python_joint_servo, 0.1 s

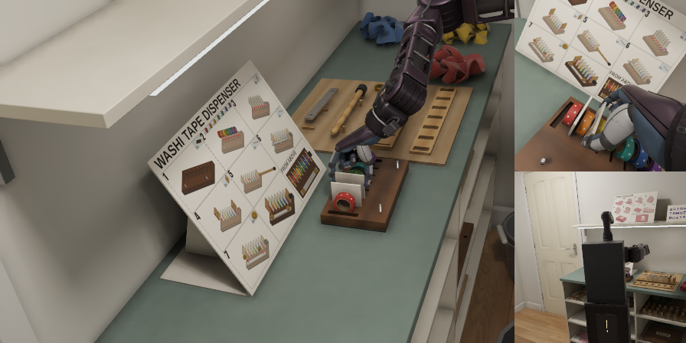R joints 84 15 -106 89 41 -66 112, 575 47 65, 8 24 -97, 97 -26 2, 37, tips 13 7 105, 13 74 105, 6 38 53, -9 34 48, -18 34 43. Torso joints 660. Base. Camera 530 1129 785, 18 -83 -53, -98 -12 -14
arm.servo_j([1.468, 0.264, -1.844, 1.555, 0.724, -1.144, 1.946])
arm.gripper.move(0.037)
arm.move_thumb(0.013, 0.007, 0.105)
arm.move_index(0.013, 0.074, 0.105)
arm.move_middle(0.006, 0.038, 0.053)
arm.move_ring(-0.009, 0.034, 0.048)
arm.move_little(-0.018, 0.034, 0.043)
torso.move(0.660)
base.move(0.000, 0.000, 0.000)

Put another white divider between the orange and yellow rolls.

arm.servo_j([1.458, 0.264, -1.841, 1.538, 0.732, -1.129, 1.934])
arm.gripper.move(0.021)
arm.move_thumb(0.014, 0.022, 0.103)
arm.move_index(0.014, 0.060, 0.106)
arm.move_ring(-0.008, 0.034, 0.048)
